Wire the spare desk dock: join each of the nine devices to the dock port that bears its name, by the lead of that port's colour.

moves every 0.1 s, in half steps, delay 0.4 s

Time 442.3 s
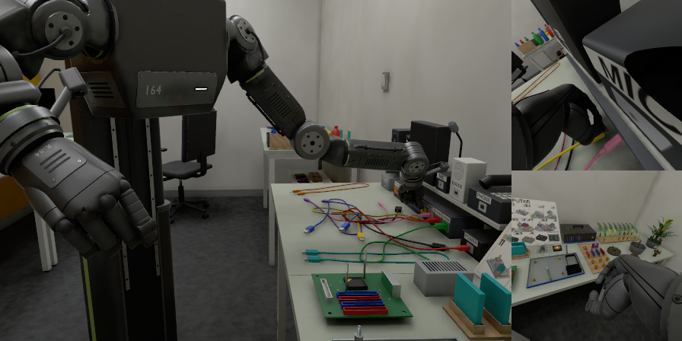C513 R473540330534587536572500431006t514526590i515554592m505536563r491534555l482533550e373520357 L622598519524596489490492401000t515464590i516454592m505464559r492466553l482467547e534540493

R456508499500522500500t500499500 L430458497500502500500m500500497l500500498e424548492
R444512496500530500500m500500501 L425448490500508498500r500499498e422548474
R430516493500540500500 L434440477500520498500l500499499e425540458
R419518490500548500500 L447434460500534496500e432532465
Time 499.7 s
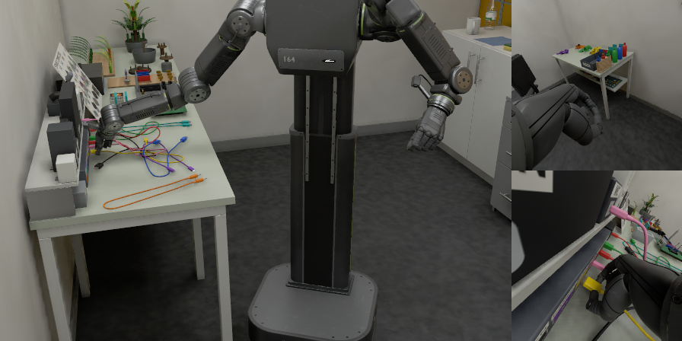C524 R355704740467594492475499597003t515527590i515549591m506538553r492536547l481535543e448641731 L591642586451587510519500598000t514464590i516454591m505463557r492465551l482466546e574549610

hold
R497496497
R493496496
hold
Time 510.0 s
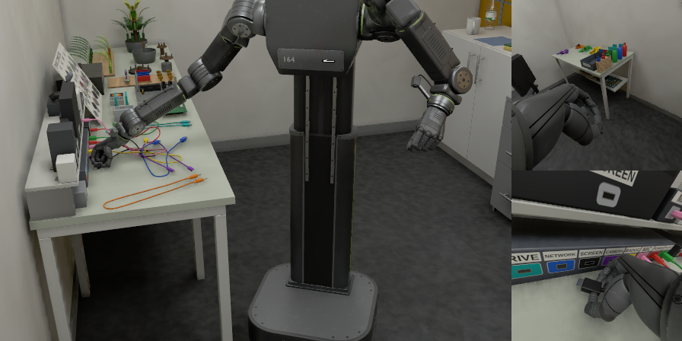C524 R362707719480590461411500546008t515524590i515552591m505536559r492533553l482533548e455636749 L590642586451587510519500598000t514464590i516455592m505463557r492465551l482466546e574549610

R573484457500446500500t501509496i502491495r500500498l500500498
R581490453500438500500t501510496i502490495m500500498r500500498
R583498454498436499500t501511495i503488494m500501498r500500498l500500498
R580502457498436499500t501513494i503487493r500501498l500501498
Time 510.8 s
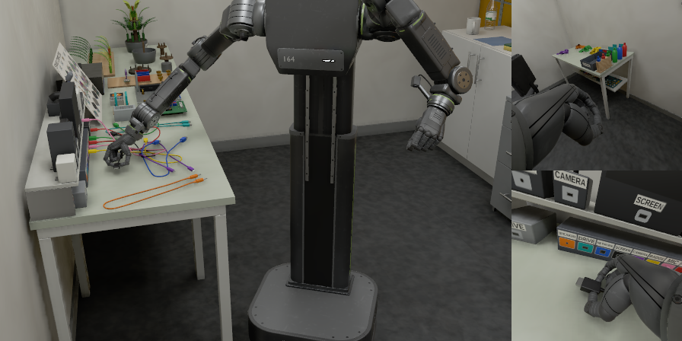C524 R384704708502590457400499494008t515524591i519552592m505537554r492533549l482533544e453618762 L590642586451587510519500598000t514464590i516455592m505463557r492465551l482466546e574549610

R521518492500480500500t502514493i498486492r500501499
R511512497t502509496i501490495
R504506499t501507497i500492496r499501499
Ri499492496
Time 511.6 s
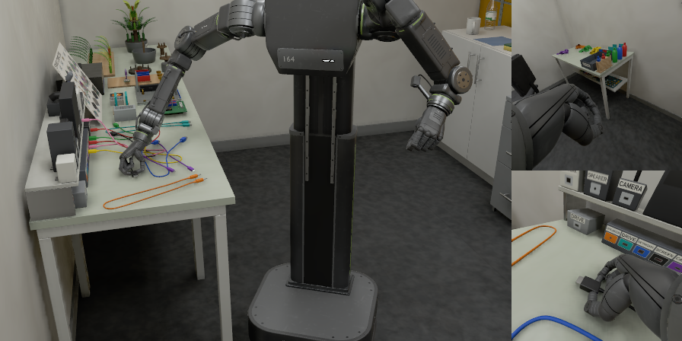C524 R395708702517590460407500462008t516524591i515552592m505538553r491536547l482535543e445612759 L590642586451587510519500598000t514464590i516455592m505463557r492465551l482466546e574549610

Rt500499500i500501500r500499500
hold
Rt500498500i500502500
Rt500497500i500502500
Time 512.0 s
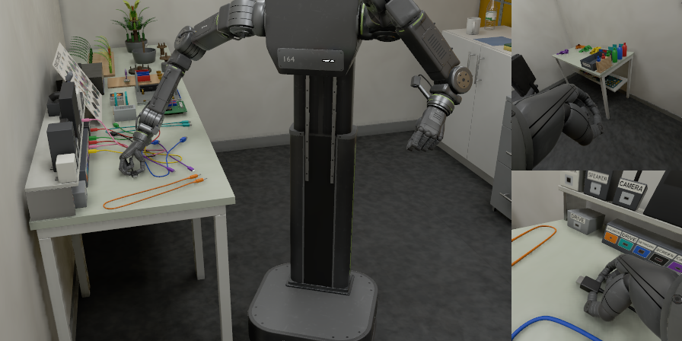C524 R395708702517590460407500462009t516524591i515552592m505538553r491536547l482535543e444612759 L590642586451587510519500598000t514464590i516454592m505463557r492465551l482466546e574549610

Rt500496500i500503500
Rt500498500i500503500
R502496501t500501500i499503500
R504484501t500501500
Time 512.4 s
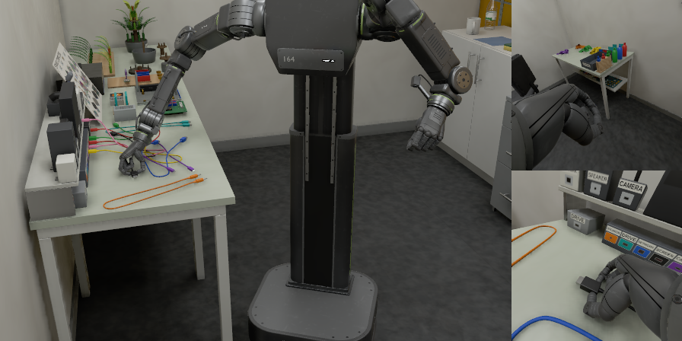C524 R395708702517590460407500462012t516521591i515554592m505538553r491535547l482535542e444612759 L590642586451587510519500598000t514464590i516454591m505463557r492465551l482466546e574549610

R504472501m500499502r500500501l500500501
R510470503498494499500t499501500m500499505r500500503l501498502
R515474505496490499500m500499506r500499503l501498504e499478510
R519480506496486499500m500499506r500499505l500499503e514488517
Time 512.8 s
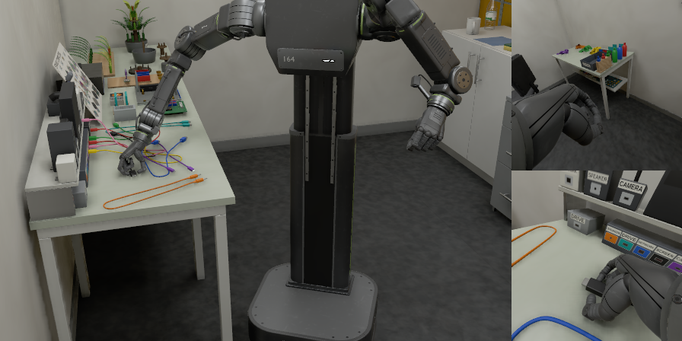C524 R395707702517590460407500462015t516520591i514558592m505538553r491535547l482535543e445611760 L590642586451587510519500598000t514464590i516454591m505463557r492465551l482466546e574549610

R525480507496482499500m500500504r500499504e532504524
R530482511498480499500t499500499m500500503r500500504l500500503e542514527
R533484516500476500500m500500502r500500502e543514525
R535484517498476499500r500500502l500500502e539510522
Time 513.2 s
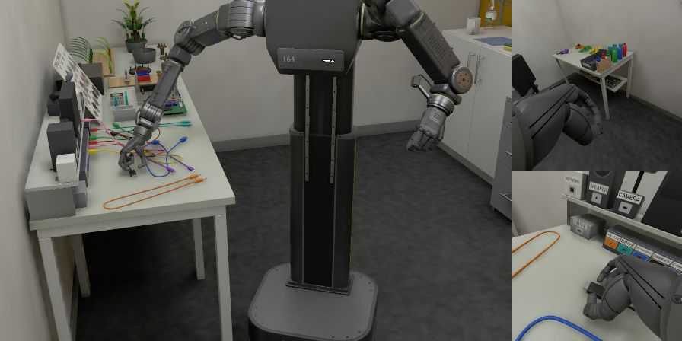C524 R397703702519589459409500458013t515521591i514558592m505537559r492534551l482533546e445608762 L590642586451587510519500598000t514464590i516454591m505463557r492465551l482466546e574549610

R544488519499466498500l500500501e537512517
R562494524497454497500l501500501e535514515
R569502529495446494500
R569508529495448494500
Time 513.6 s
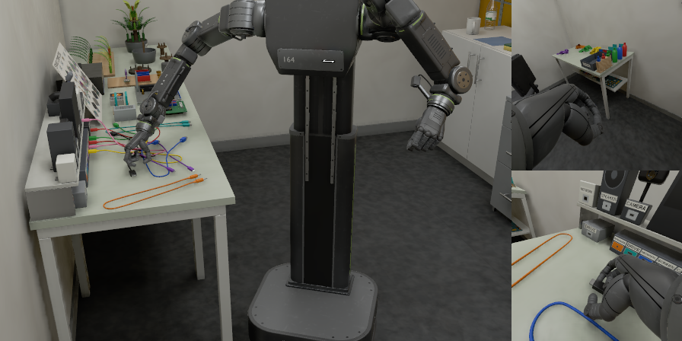C524 R402700704525589461416500446013t514521590i514558592m505536562r492534554l482533549e452610766 L590642586451587510519500598000t514464590i516454591m505463557r492465551l482466546e574549610

R554508522497458497500
R539508516497468497500
R522504509
R511502505498490499500
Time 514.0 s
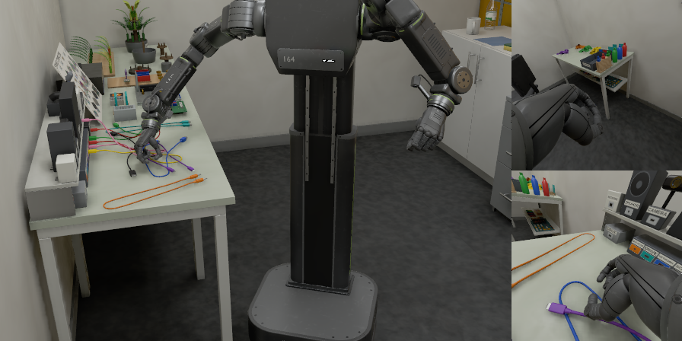C524 R414700709537587469436500424013t514521590i514558592m505536562r492534555l482533549e457612768 L590642586451587510519500598000t514464590i516454591m505463557r492465551l482466546e574549610

R506500502500496500500
hold
R502498501
hold
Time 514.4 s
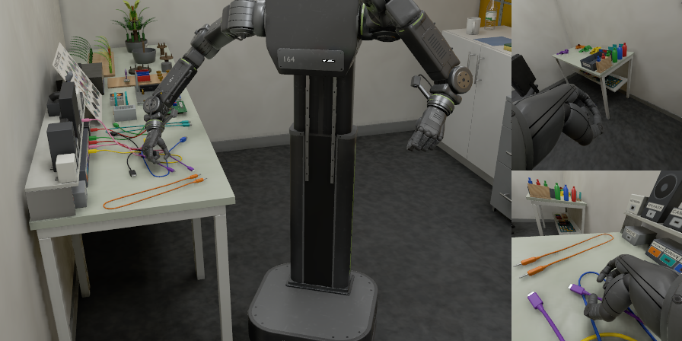C524 R419701711543586473447500415013t514521590i514558592m505536562r492534555l482533549e458613768 L590642586451587510519500598000t514464590i516454591m505463557r492465551l482466546e574549610

R507502496499504504500
R520508487497506510500
R528516483497510516500
R530520482497510518500
R522524488495508515500
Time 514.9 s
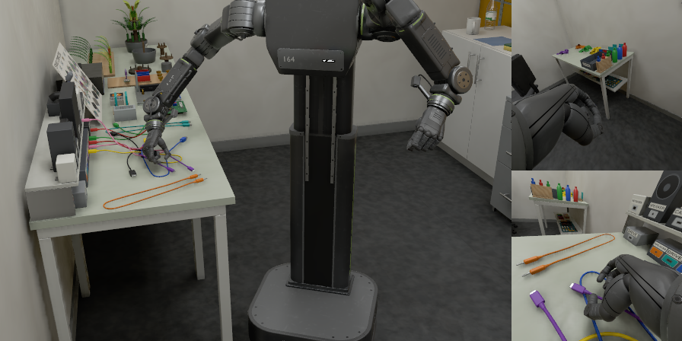C524 R419701711543587474448500415013t514521590i514558592m505536562r492534555l482533549e458613768 L590642586451587510519500598000t514464590i516454591m505463557r492465551l482466546e574549610

R514526494495506511500
R507522498496502507500
R502514499
hold
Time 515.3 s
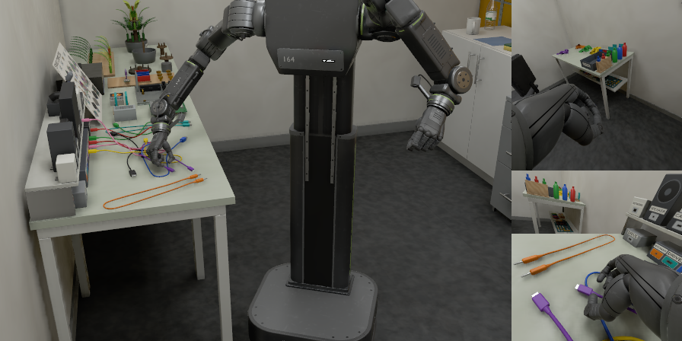C524 R423704708533589470443494418013t514521590i514558592m505536562r492534555l482533549e465616770 L591642586451587510519500598000t514464590i516454591m505463557r492465551l482466546e574549610

hold
Ri500499500
Rt501504501i501494500
R502502501
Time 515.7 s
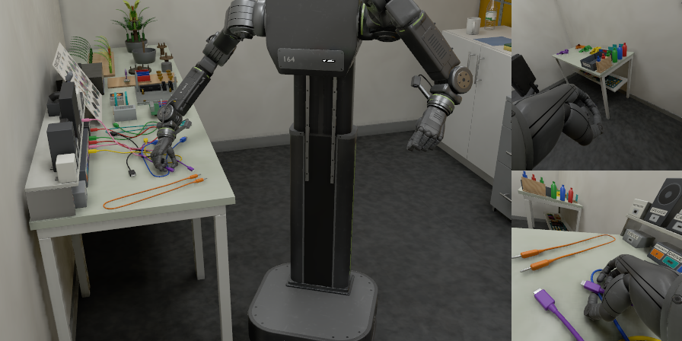C524 R424708707529590468443490419013t514521590i514558592m505536562r492534555l482533549e467620769 L591642586451587510519500598000t514464590i516454591m505463557r492465551l482466546e574549610

Ri501494500
R502500501t500502500i501494500
R502486501t499502500i500494500
R500470500500502500500t499502500i500494500
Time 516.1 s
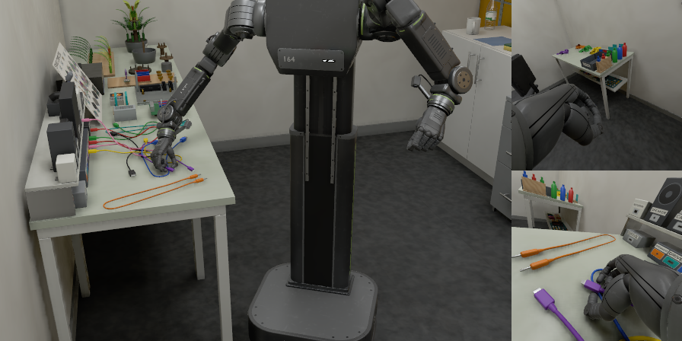C524 R424708707529590468443490419008t515524590i515553592m505536562r492534555l482533549e467620769 L591642586451587510519500598000t514464590i516454591m505463557r492465551l482466546e574549610

R491450502498506499500t499499500i500498499
R479440500496514501500t501510495i502489493m500500499r500500499l500500499e509468519
R454446501491528502500t503520488i505481485m500500497r500500497l500500498e513486512
R429460500489544501500t504526483i505477480e514506502
